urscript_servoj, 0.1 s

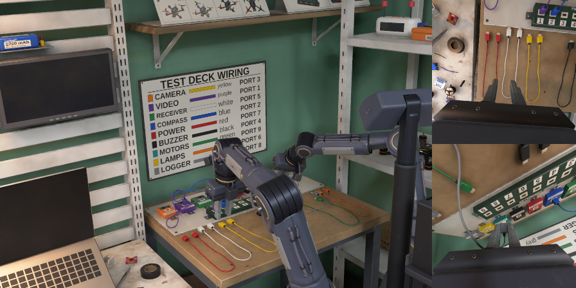R joints -3 26 26 83 -59 50 -111, 621 -126 99, 69 0 -73, 28 92 26, 15. L joints -30 3 -18 87 -21 82 12, 428 246 130, 21 0 -98, 0 -100 0, 27. Torso joints 274. Base. Camera -767 988 821, 81 -49 -32, -53 -84 -5
servoj([-0.0584, 0.4544, 0.4524, 1.4496, -1.0268, 0.8752, -1.9387]) # right
rq_move(220) # right
servoj([-0.5287, 0.0508, -0.3093, 1.5210, -0.3723, 1.4387, 0.2075]) # left
rq_move(192) # left
set_torso([0.274])
set_base([0.000, 0.000, 0.0000])

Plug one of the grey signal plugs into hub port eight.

servoj([-0.0082, 0.5121, 0.5165, 1.4212, -1.0830, 0.8845, -2.2574]) # right
rq_move(255) # right
servoj([-0.5282, 0.0507, -0.3096, 1.5228, -0.3718, 1.4372, 0.2072]) # left
set_base([0.000, 0.000, 0.0001])
